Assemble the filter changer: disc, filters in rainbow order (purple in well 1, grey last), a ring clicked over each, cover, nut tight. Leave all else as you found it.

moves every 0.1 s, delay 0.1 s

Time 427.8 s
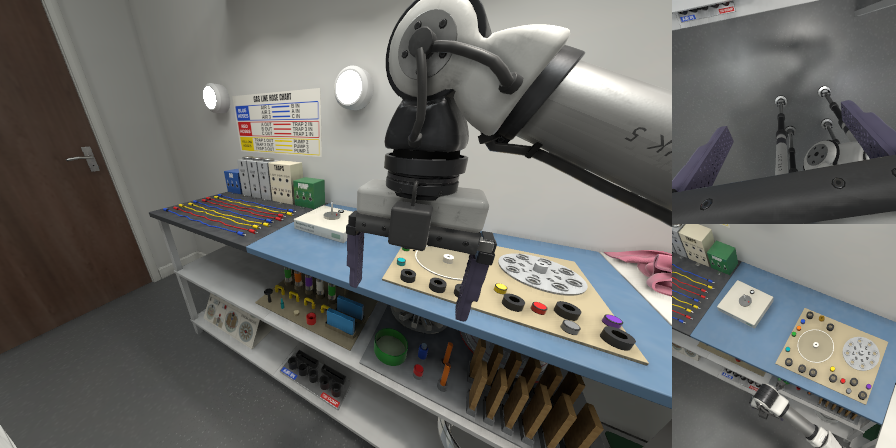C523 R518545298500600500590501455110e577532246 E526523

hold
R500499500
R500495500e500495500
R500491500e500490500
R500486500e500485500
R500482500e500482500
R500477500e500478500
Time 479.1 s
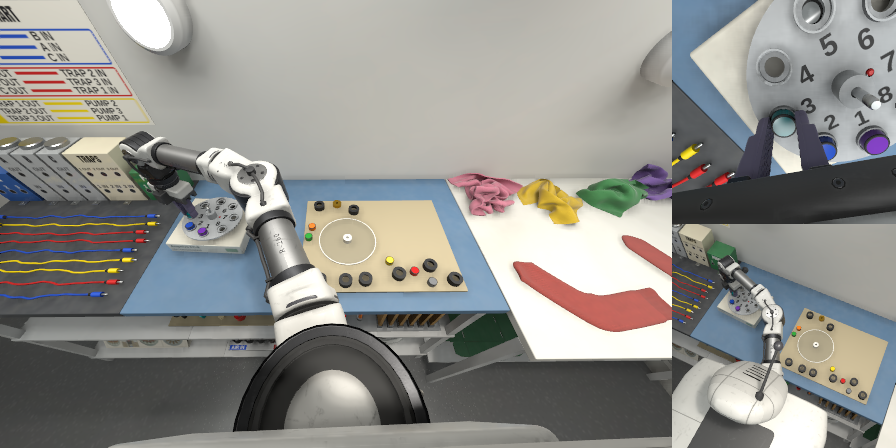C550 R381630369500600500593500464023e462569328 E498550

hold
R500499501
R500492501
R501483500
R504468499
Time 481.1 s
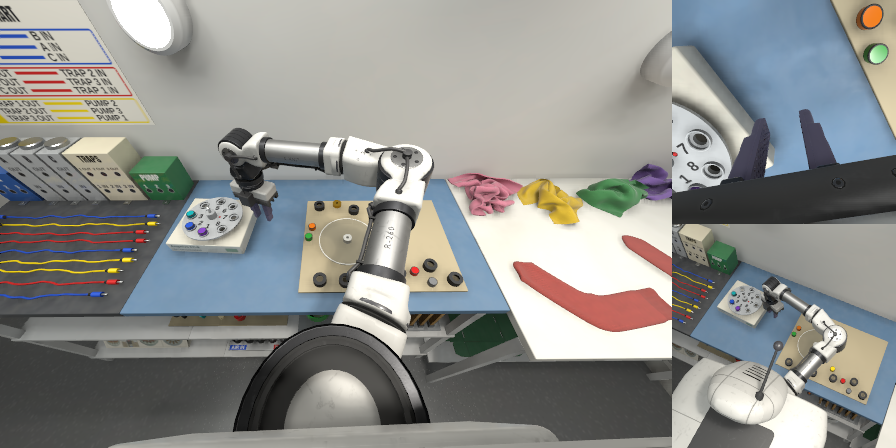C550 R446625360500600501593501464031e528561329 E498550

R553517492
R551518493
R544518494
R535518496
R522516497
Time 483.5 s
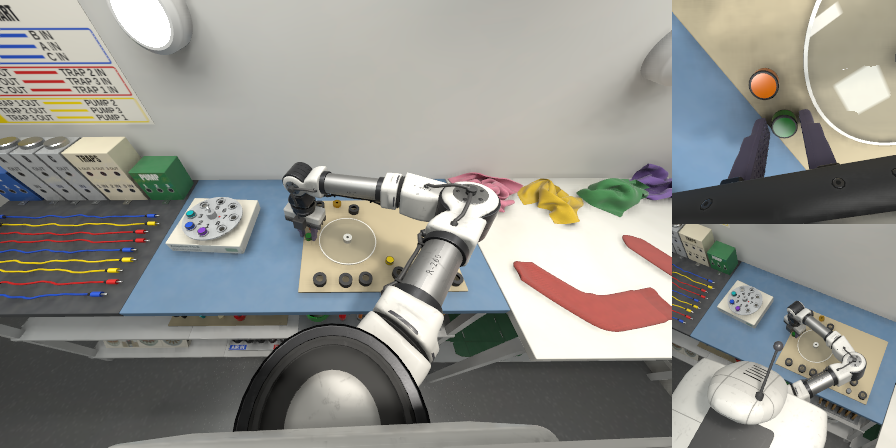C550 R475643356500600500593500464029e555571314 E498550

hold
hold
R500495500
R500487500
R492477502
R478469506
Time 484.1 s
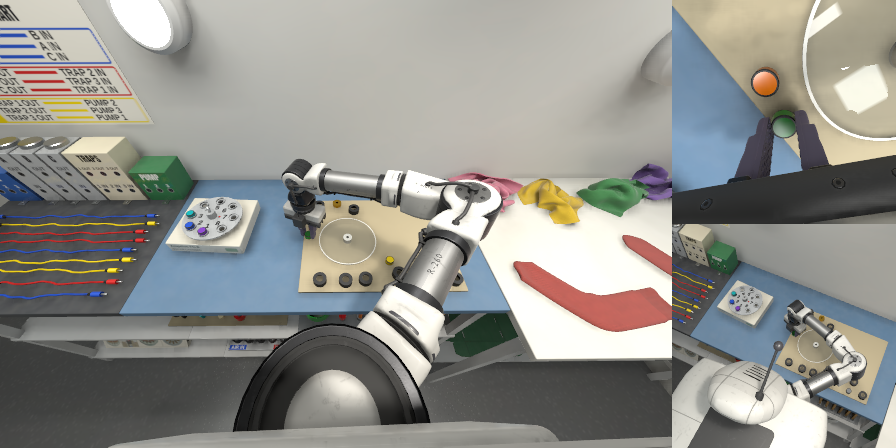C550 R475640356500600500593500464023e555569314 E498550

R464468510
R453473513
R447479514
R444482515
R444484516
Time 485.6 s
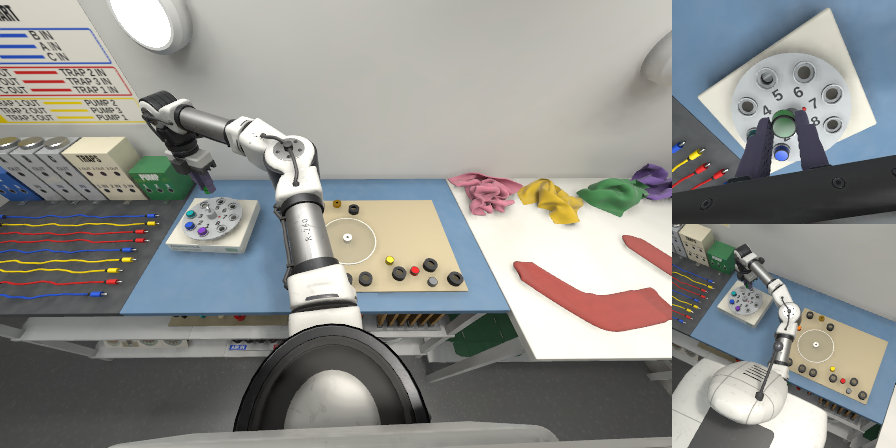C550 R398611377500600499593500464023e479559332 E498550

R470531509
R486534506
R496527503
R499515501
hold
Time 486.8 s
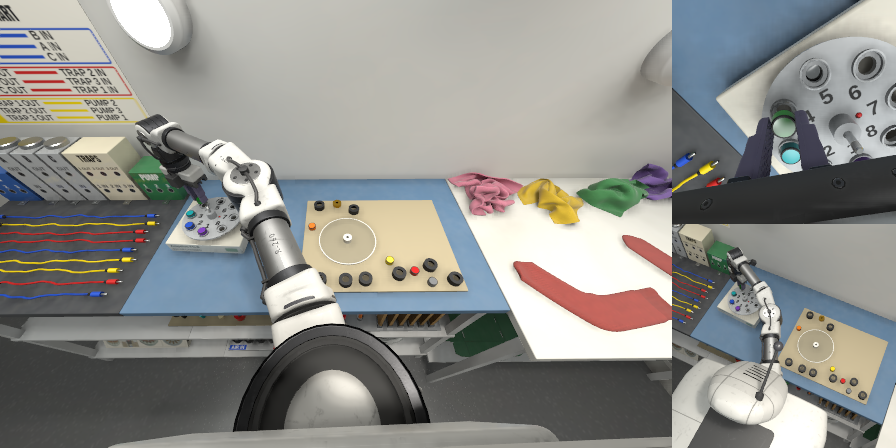C550 R387626380500600500593500464023e460568327 E498550

R501509501
R501508500
R500507500
R500504500
hold
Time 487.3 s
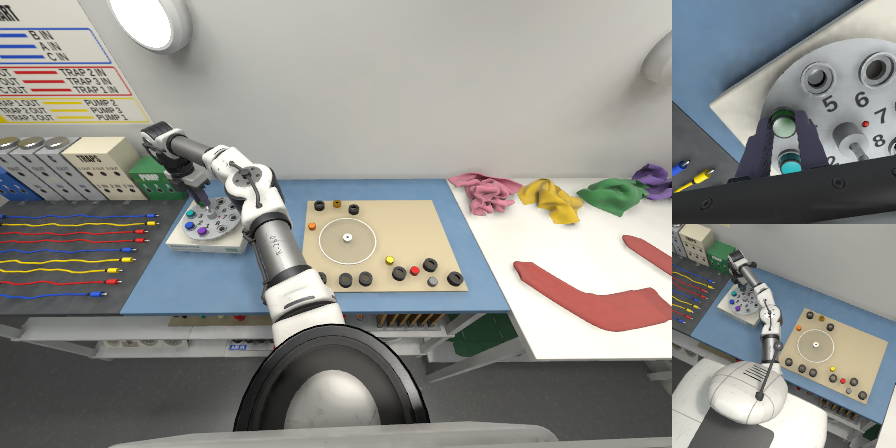C550 R387630381500600500593500464023e460570327 E498550

hold
hold
R500501500500500500510
R500501500500500500508
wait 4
R500495500
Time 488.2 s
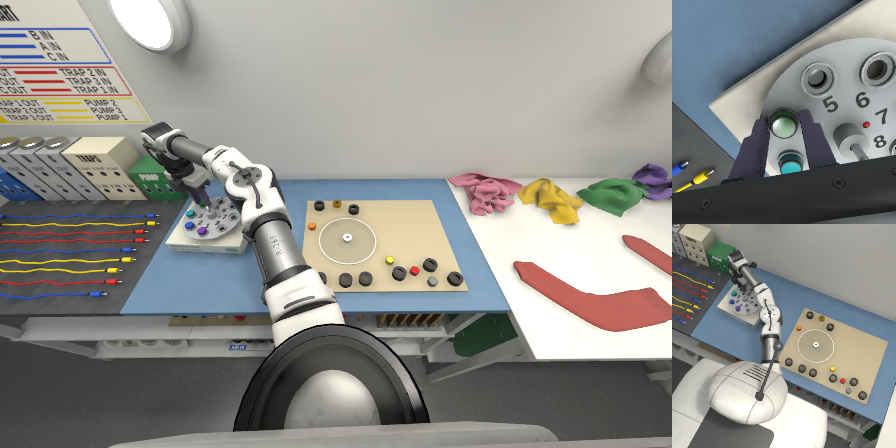C550 R387630381500600500593500464031e460570327 E498550

R500487500
R504474499
R512461497
R526460493
R540471487
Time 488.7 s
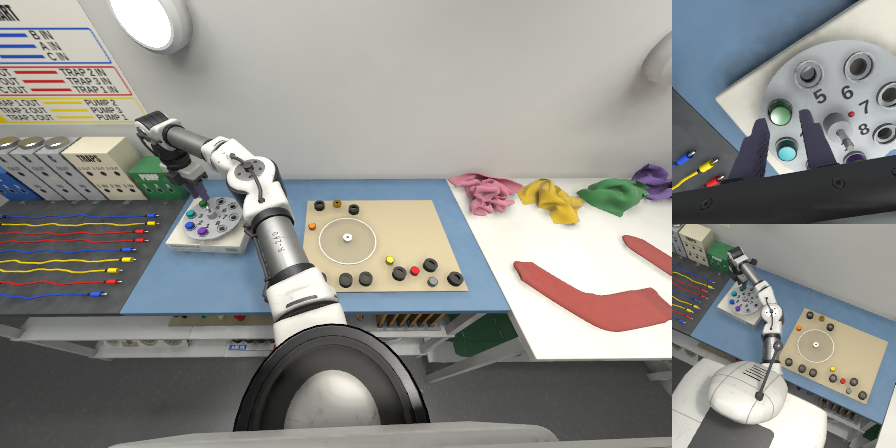C550 R389621380500600500593500464031e463565328 E498550

R552488484
R557500483
R557508482
R557510482
R557509482
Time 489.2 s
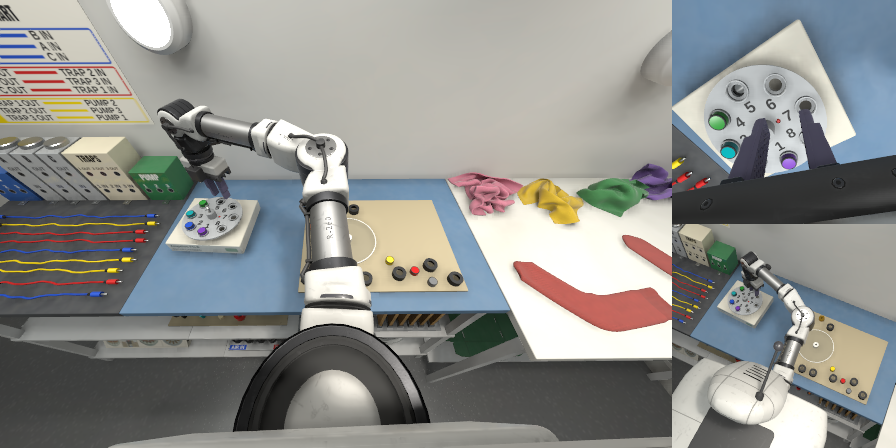C550 R413614373500600501593501464031e495559334 E498550

R557509482
R557509482
R557509482
R557509482
R557509482
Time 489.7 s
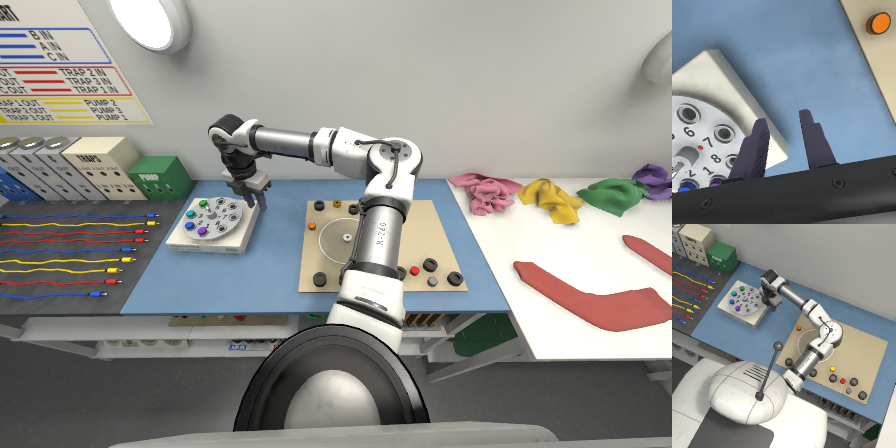C550 R442619364500600501593501464031e526559329 E498550

R557509482e553506474
R557509482
R557509482
R557509482
R556508483
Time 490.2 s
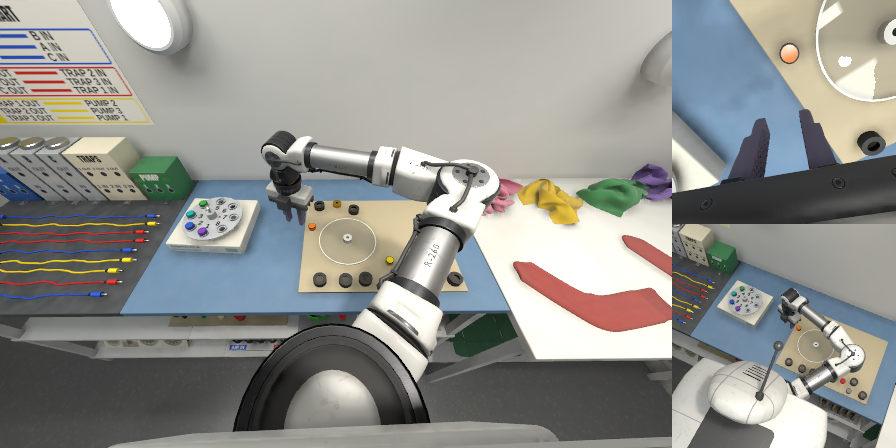C550 R471623355500600501593501464031e553561315 E498550

R556508483
R556508482
R557509482
R557509482
R556509483499500500500
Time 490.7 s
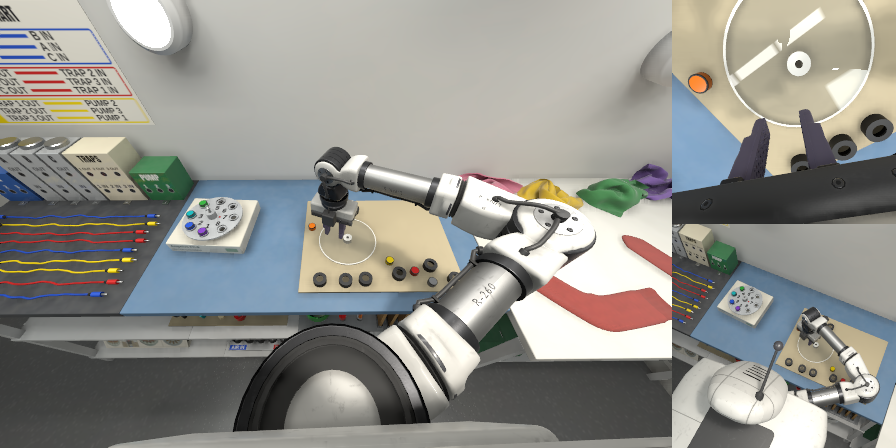C550 R499628346500600501593501464031e573563293 E498550

R556508483e523507450
R556509483e520508449
R553511484
R546513485
R533514489
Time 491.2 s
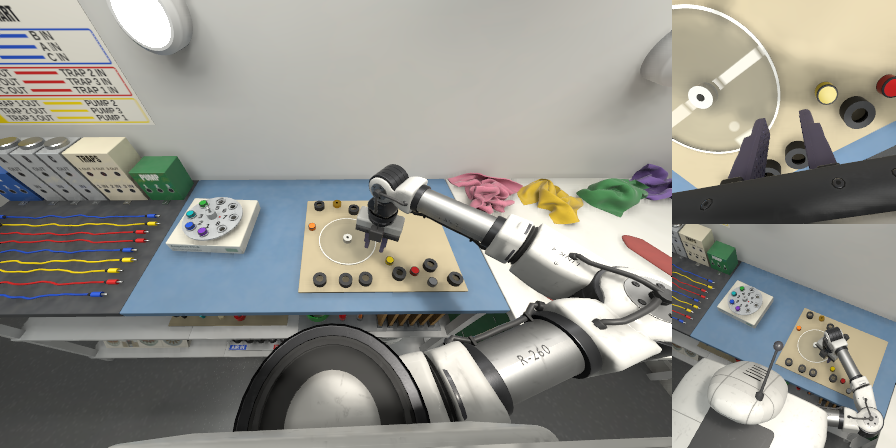C550 R528632337499600500593501464031e584567267 E498550

R519513494
R509510498
R503505500
hold
hold
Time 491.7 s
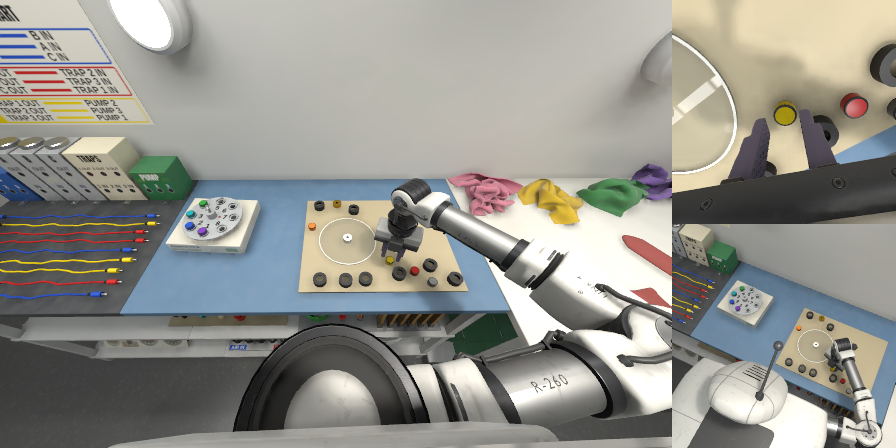C550 R538638334500600500593500464031e586569258 E498550

hold
R500504500
R501507500
R501511500
R501511500
R500509500
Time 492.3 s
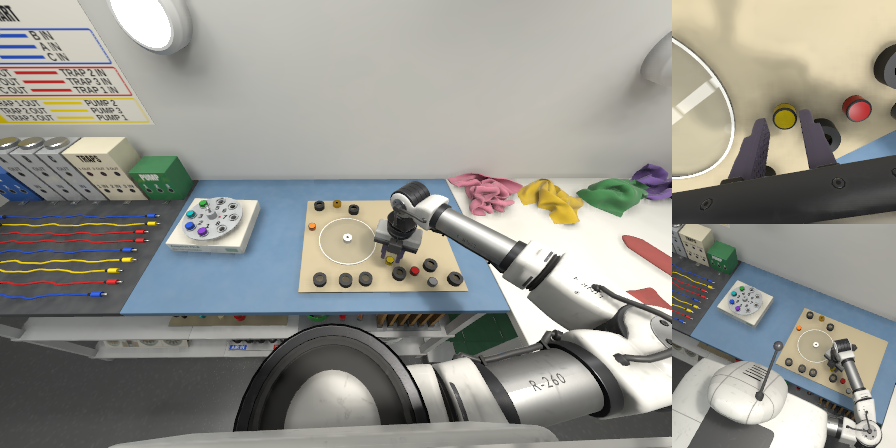C550 R538640334500600500593500464031e586570259 E498550

R500506500
R500503500
hold
R500500500
R500500500500500500487
hold
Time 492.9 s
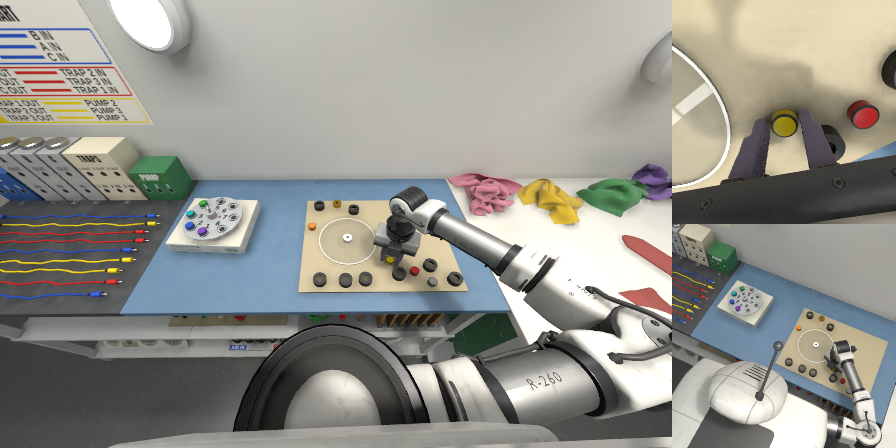C550 R538643334500600500593500464031e586572259 E498550

hold
hold
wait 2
R500496500
R500488500
R493479503
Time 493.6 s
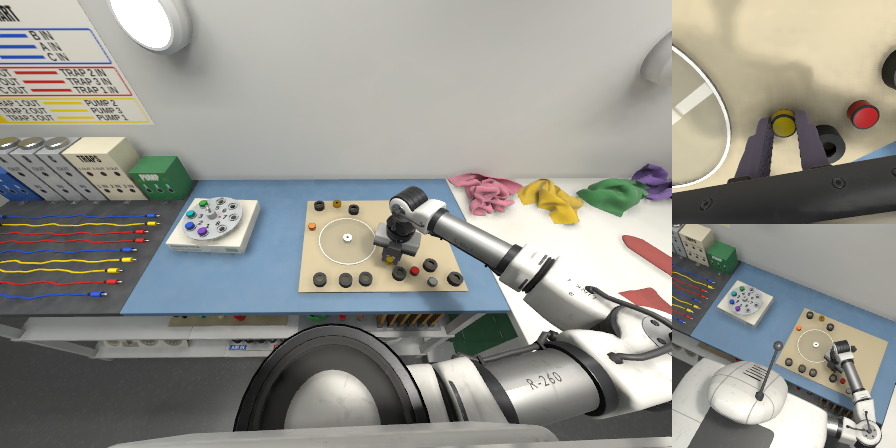C550 R538643334500600500593500464024e586571259 E498550

R479473507
R464475513
R453483517
R447491520
R445494521
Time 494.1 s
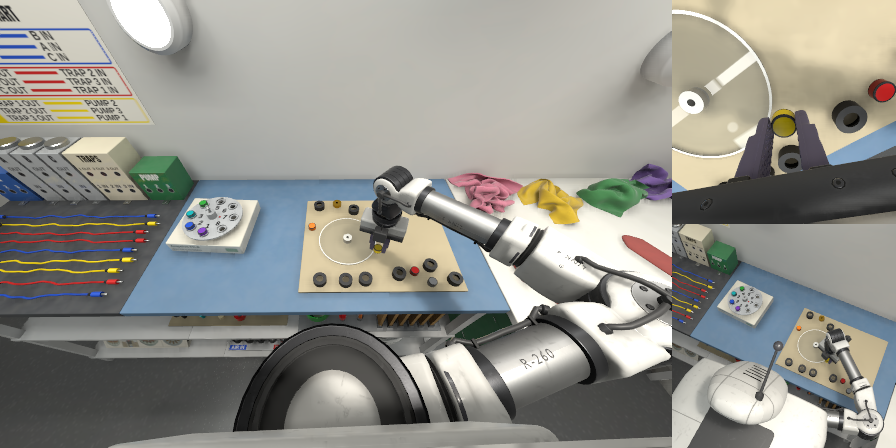C550 R525632339500600500593500464024e584566270 E498550

R445495520e476501552
R445495520e473501550
R446495520e470500548
R446495520e465498547
R445495520e462499545
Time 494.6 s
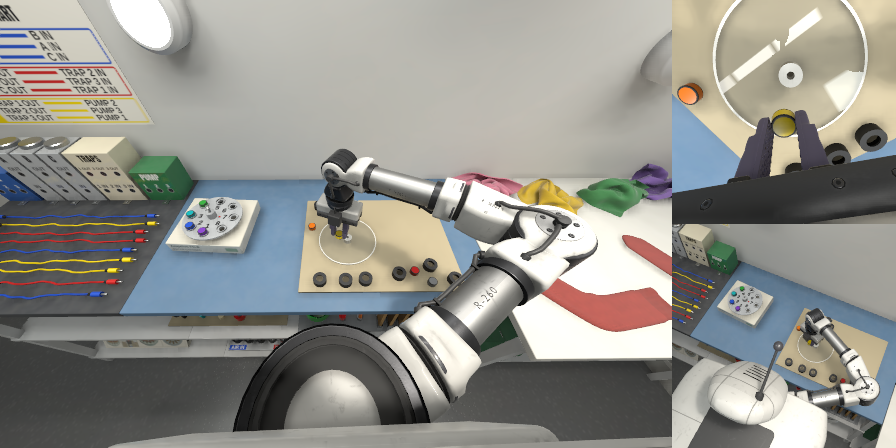C550 R497629349500600500593500464024e571565296 E498550

R445496520
R445495520
R445495520
R445495520501500500500
R445496520
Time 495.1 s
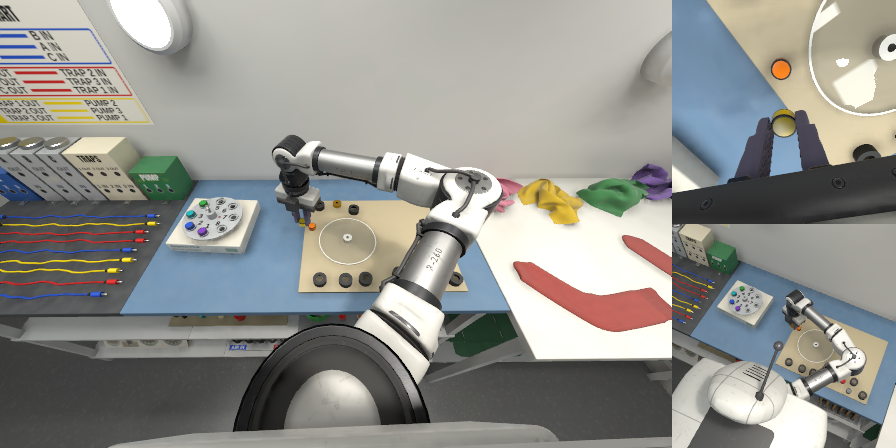C550 R470627359500600499593500464024e550564317 E498550

R446496520
R446495520
R446495521
R445495521
R445496520
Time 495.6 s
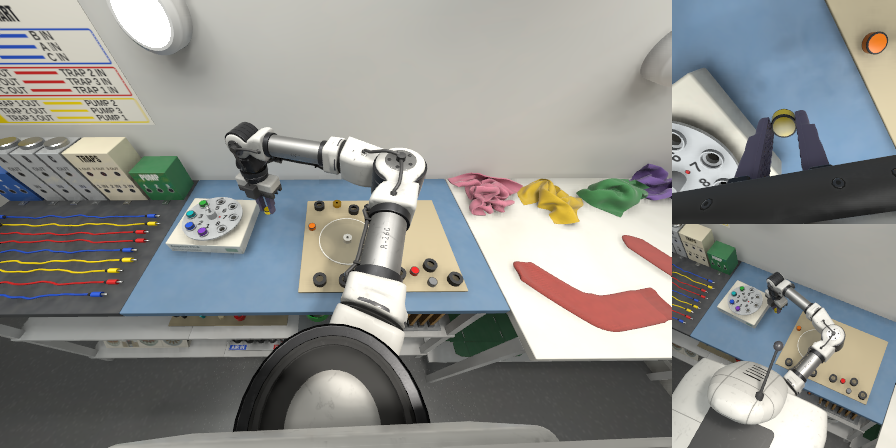C550 R442624369500600499593500464024e523564330 E498550

R445496520
R446496520
R446496521
R449498519
R455502517
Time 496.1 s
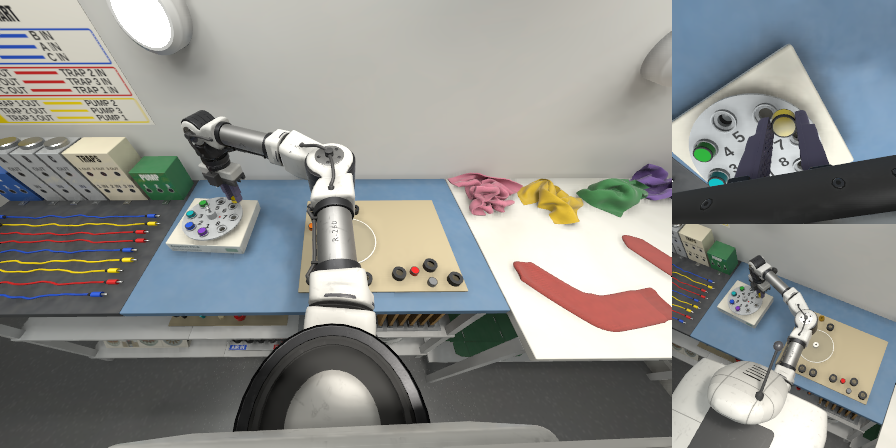C550 R414622379500600499593500464024e492564334 E498550

R467506513
R481509509
R492509505
hold
hold
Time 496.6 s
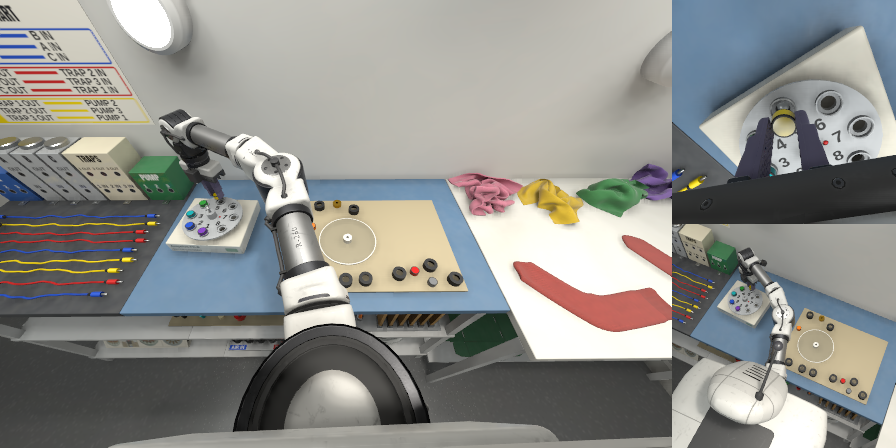C550 R399625385500600500593500464024e472567331 E498550

hold
R501504500
R501508501
R501510501
R501508500
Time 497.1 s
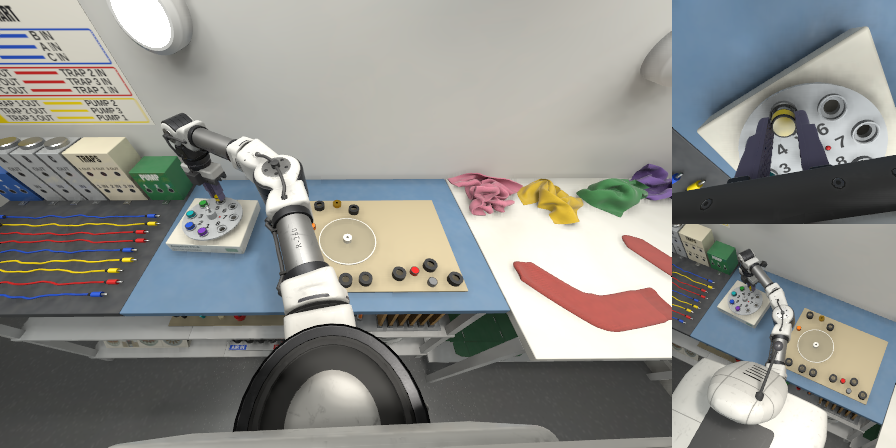C550 R399627385500600500593500464024e472568331 E498550

R500507499
R500506500
R500504500
R500502500
hold
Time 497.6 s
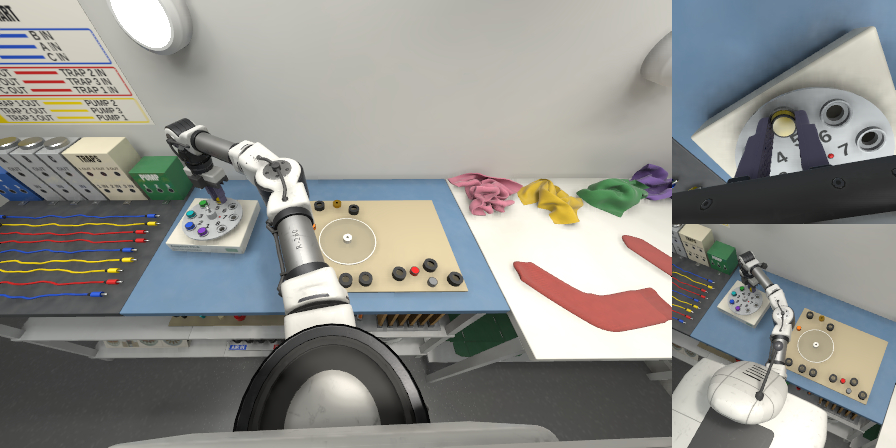C550 R399630385500600500593500464024e472570331 E498550

hold
R500500500500500500510
R500500500500500500507
hold
hold
R500496500
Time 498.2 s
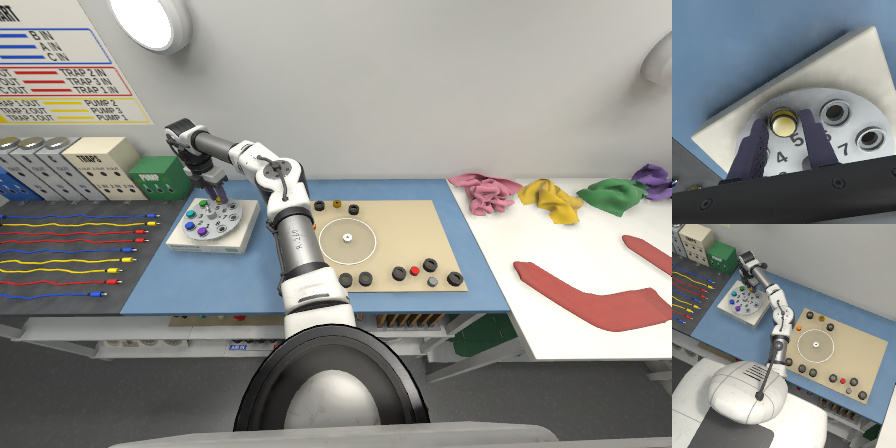C550 R399630385500600500593500464031e472570331 E498550

R501488500
R511482497
R530481493
R548488490
R557498488
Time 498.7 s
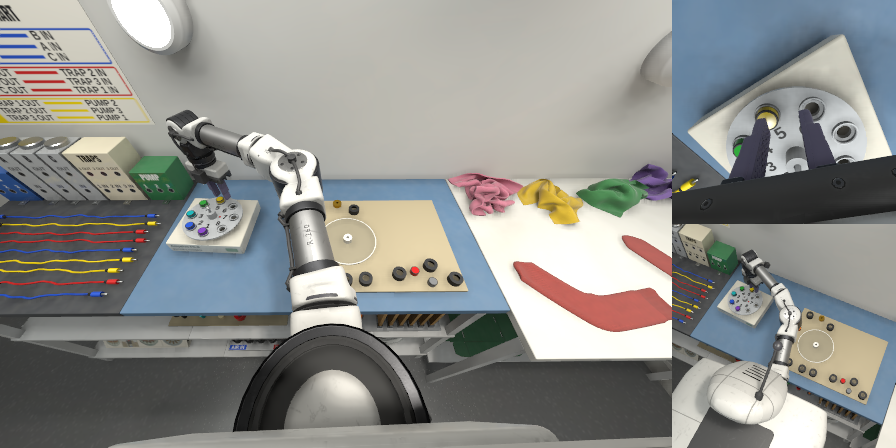C550 R407623383500600500593500464031e480566333 E498550

R558506486
R558509486
R559509486
R559510486
R559510486
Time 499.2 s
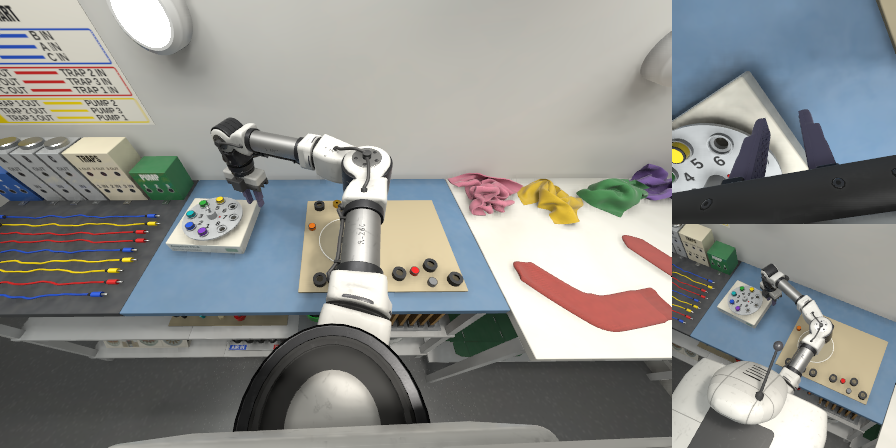C550 R436626376500600501593501464031e512565333 E498550

R558510486
R558510486
R558510486e550507477
R554512487
R547514489
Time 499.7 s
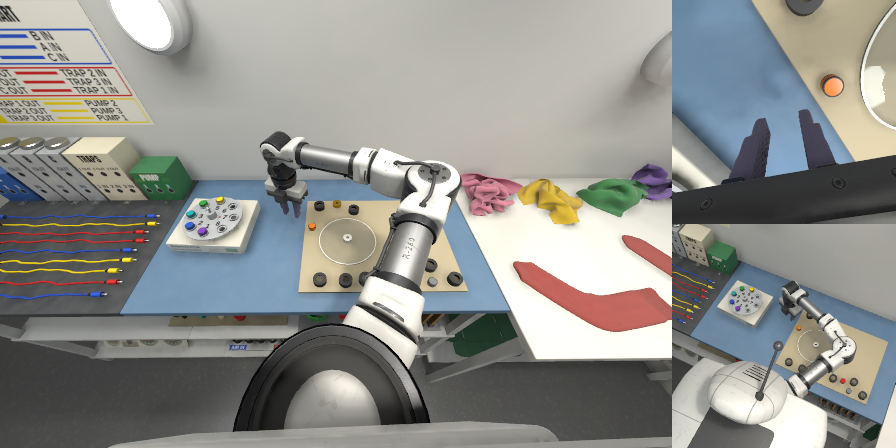C550 R465631369500600501593501464031e540566324 E498550

R534515492
R520514496
R508511498
hold
hold
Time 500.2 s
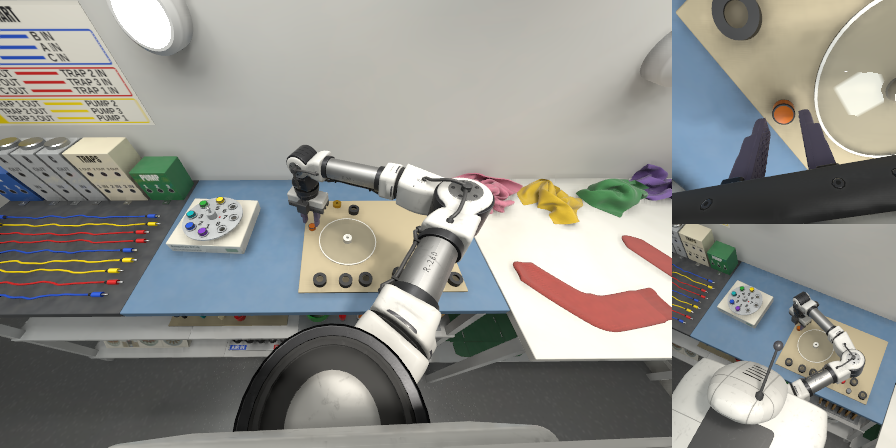C550 R478638366500600500593500464031e552570316 E498550

hold
R500504501
R500508502
R500511502
R500511501
R500509500
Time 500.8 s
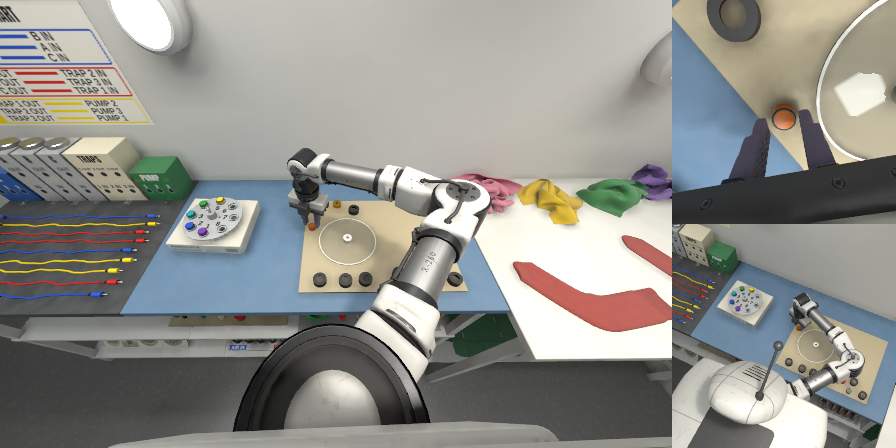C550 R478641367500600500593500464031e552571316 E498550

R500506500
R500503500
hold
hold
R500500500500500500488
hold
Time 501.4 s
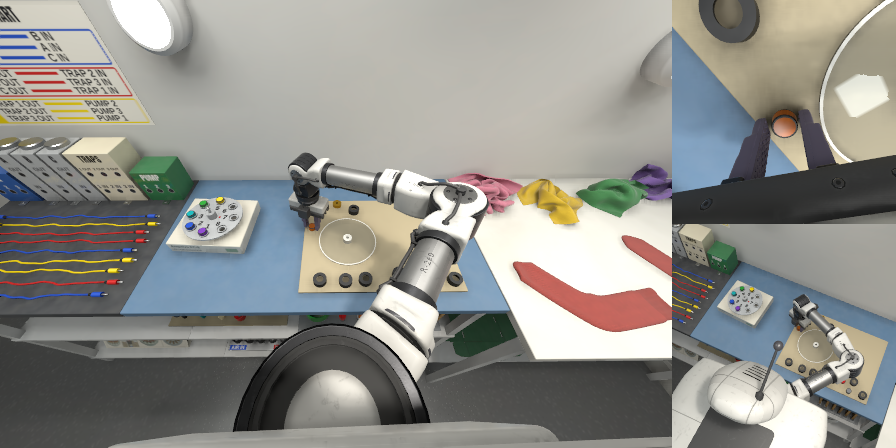C550 R477643367500600500593500464031e552573317 E498550

hold
hold
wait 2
R499496500
R496488500
R485480502
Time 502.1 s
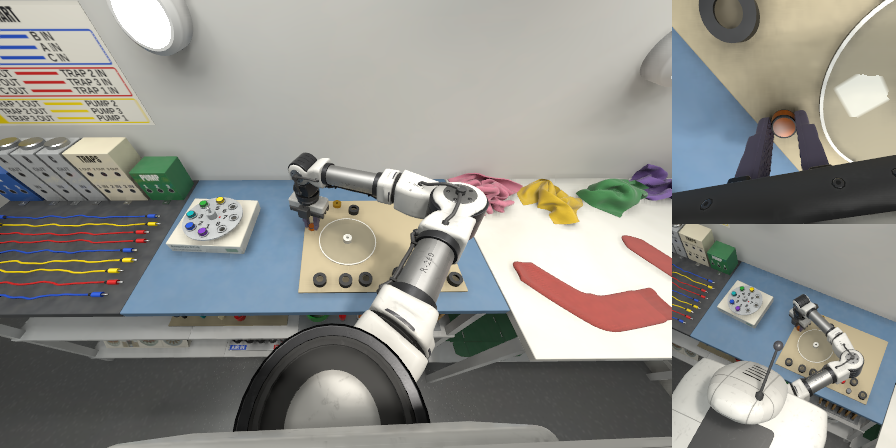C550 R477643367500600500593500464023e552572317 E498550

R469474506
R455474509
R447479510
R444483511
R443485511
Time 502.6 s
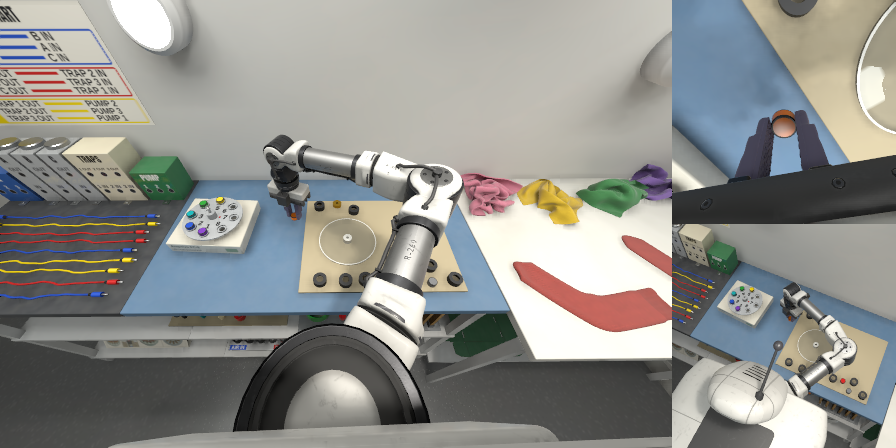C550 R461632370500600500593500464023e539567324 E498550

R442485511
R442485510
R443485510
R443486511
R446491510
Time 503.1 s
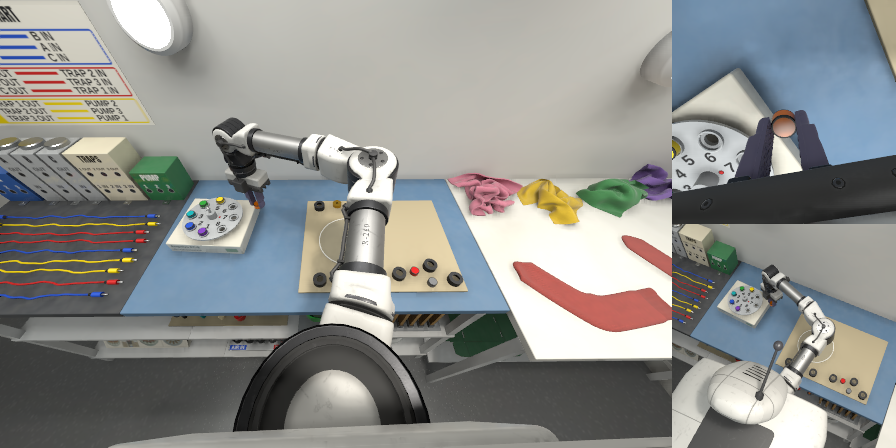C550 R432624375500600499593500464023e512565333 E498550

R452498509
R465506507
R480511504
R492510502
hold
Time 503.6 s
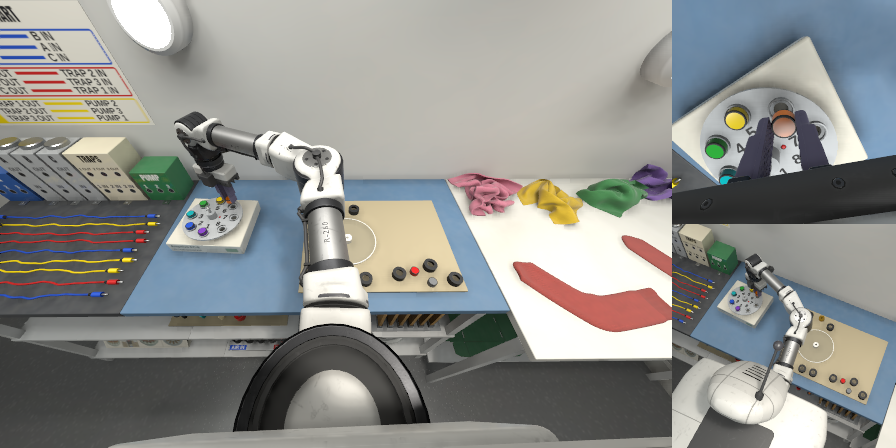C550 R411624379500600500593500464023e490566334 E498550

hold
hold
R501505500
R502509500
R502510500
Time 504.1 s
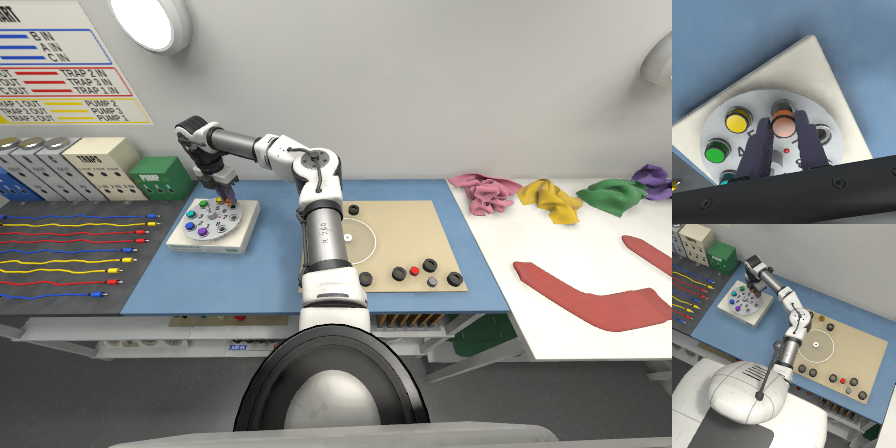C550 R411626379500600500593500464023e489566334 E498550

R501508500
R500507500
R500506500
R500504500
hold
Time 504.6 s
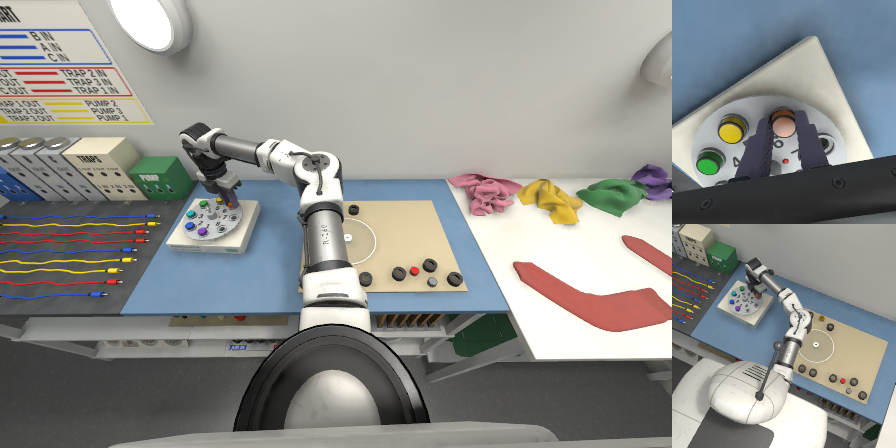C550 R411630379500600500593500464023e490569335 E498550

hold
hold
R500501500500500500510
R500501500500500500508
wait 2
R500498500
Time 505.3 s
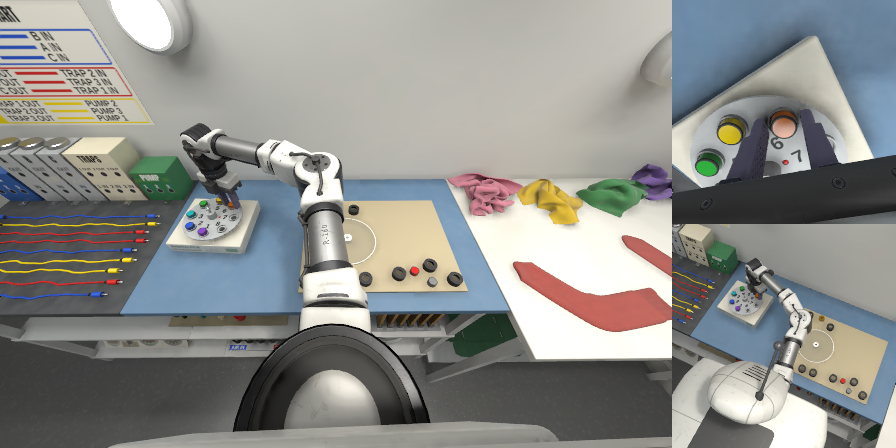C550 R411631379500600500593500464033e490569335 E498550

R500491500
R504484499
R520481493
R538484486500501500500
R551492481500502500500
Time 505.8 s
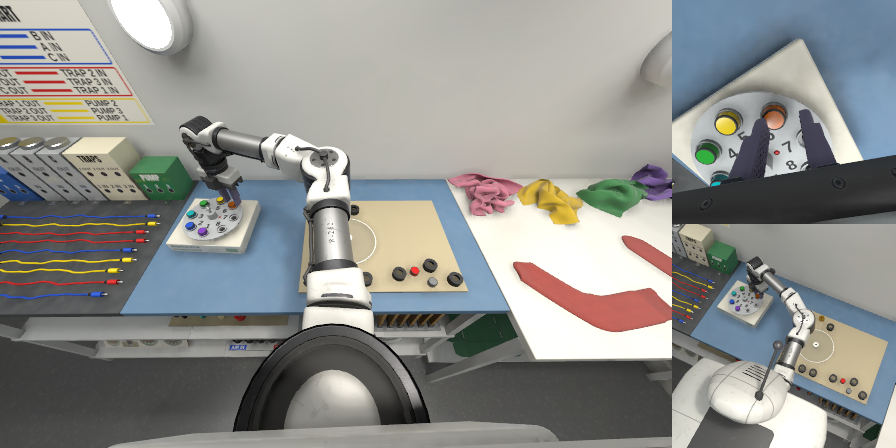C550 R416625378500600500593500464031e494566335 E498550

R555499480
R556503479499502500500
R556504479
R556505478499502499500
R556505478e554502479
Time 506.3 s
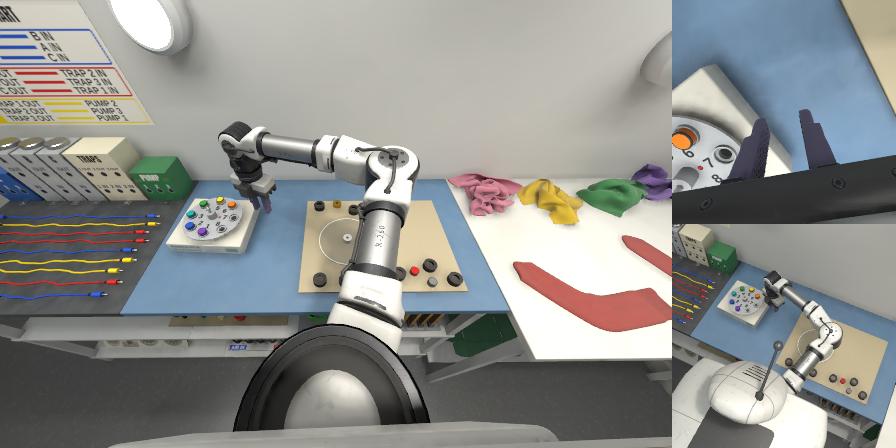C550 R443624367499600500592501461031e523563330 E498550

R556505479500502500500e554504475
R556505479500502500500
R556505479499502500500
R556505478499502500500
R556504479499502500500
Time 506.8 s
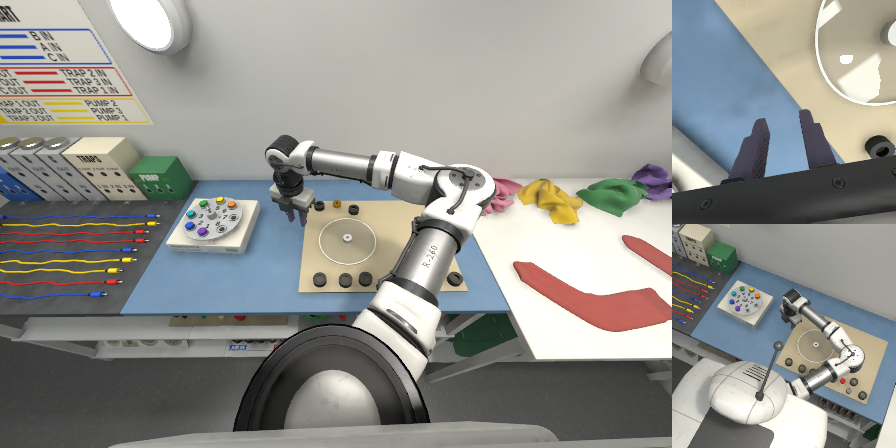C550 R472627357500600500591500458031e550564317 E498550

R556504479
R555504479499502499500
R555505479
R555505479500502500500
R556505479500502500500
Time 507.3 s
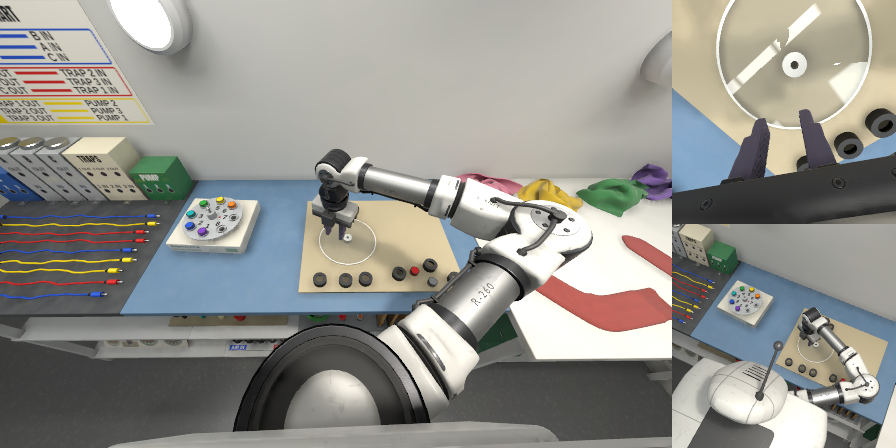C550 R500629346500600500589500455031e571564295 E498550

R556504479
R555504480499502500500e522506447
R555505479
R555505479500502500500
R555505479500502499500
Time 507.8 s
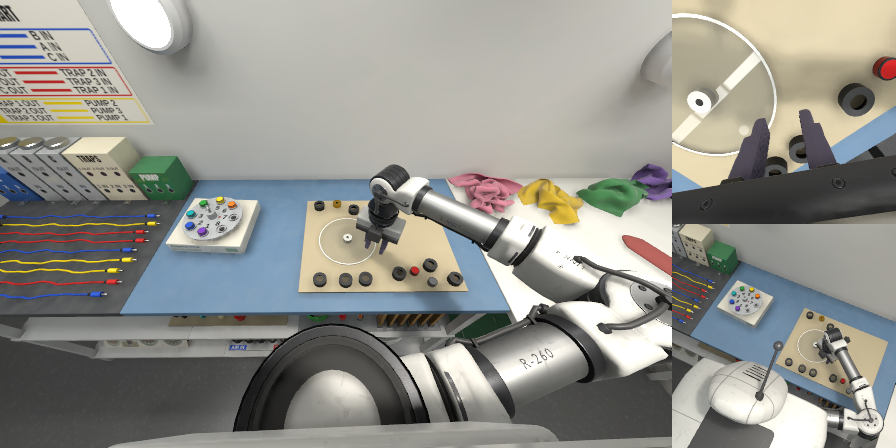C550 R528631335499600500588501453031e584566268 E498550

R554506480
R549509482499501500500
R540511485500501500500
R526512490500501500500
R514511495
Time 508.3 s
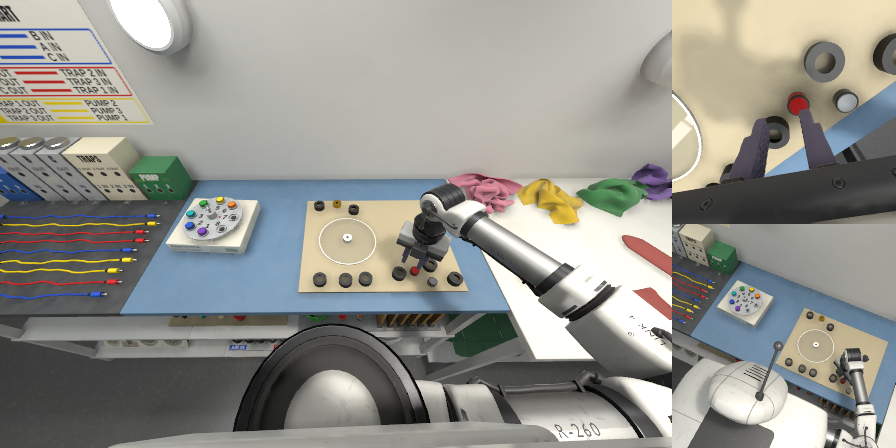C550 R552635326500600500587501450031e587568244 E498550

R505507499
R501503500
hold
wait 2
R500503500
R501507500
